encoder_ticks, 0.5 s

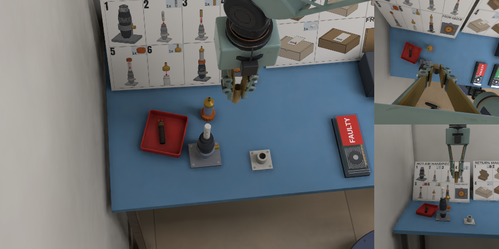R joints 37 32 107 0 41 -126, 608 -437 259, 0 0 -100, -100 0 0, 19. Torso joints 148. Camera 792 142 1362, -5 -41 -91, -99 10 1
2468,2412,3266,2043,2513,609,19,148

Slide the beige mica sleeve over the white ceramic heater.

2396,2430,3217,2049,2547,675,15,148
